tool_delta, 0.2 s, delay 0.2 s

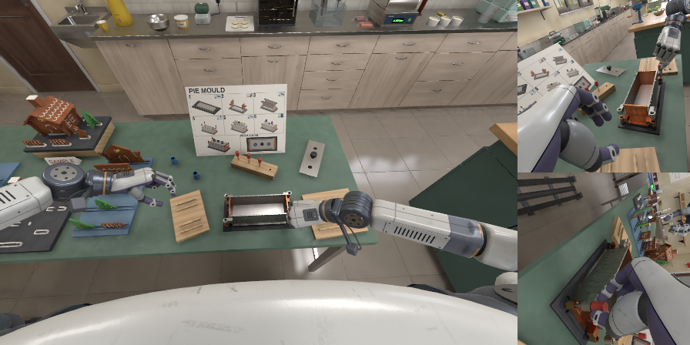R 120 632 260, -12 88 47, -97 -2 -23, 4, tips 15 33 124, 16 58 125, 7 45 63, -10 43 56, -22 42 51. L -279 526 277, 45 88 -11, -72 28 -64, 33, tips 15 -23 124, 24 -71 125, 6 -71 125, -10 -40 66, -21 -39 60. Base. Head -3 55. Camera 724, 0 82 57, 100 0 0

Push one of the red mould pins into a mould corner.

R501500502500500500497t500507498i501494498m500499501r500500500l500500500 L500500500500500500501t500500500i500500500m500499500r500500500l500500499 B500500500 E500500
